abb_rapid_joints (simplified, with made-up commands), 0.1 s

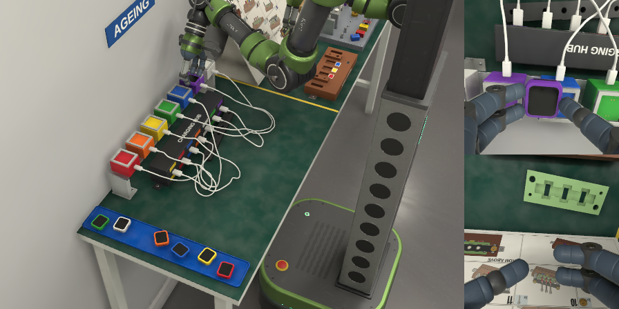R joints 1 -24 123 -39 -88 -100, 337 -291 157, 8 1 -100, -15 99 0, 22, tips 0 -20 130, 12 19 131, -12 19 131. L joints -24 9 94 -43 -113 -79, 495 117 174, 7 3 -100, 1 100 3, 32, tips 0 26 145, 12 -24 146, -12 -24 146. Torso joints 827. Base. Camera -214 1330 1292, 30 -63 -72, -90 -43 0
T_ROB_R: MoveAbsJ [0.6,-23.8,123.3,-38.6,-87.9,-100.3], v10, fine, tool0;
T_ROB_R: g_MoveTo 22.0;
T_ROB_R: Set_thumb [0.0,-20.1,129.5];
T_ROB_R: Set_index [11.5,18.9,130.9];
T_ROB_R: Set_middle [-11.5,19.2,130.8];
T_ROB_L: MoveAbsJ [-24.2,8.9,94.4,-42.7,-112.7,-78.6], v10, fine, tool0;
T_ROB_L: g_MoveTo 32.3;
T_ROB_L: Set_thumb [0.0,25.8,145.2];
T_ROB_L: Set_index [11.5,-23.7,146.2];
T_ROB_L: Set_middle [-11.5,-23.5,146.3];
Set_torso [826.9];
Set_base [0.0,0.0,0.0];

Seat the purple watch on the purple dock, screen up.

T_ROB_R: g_MoveTo 21.6;
T_ROB_R: Set_thumb [0.0,-20.3,129.6];
T_ROB_R: Set_index [11.5,19.0,130.8];
T_ROB_R: Set_middle [-11.5,19.6,131.0];
T_ROB_L: MoveAbsJ [-27.4,15.2,84.4,-40.9,-112.1,-73.4], v400, fine, tool0;
T_ROB_L: g_MoveTo 17.7;
T_ROB_L: Set_thumb [0.0,19.9,143.9];
T_ROB_L: Set_index [11.5,-19.8,145.0];
T_ROB_L: Set_middle [-11.5,-19.6,145.1];
Set_base [0.2,-0.1,0.0];
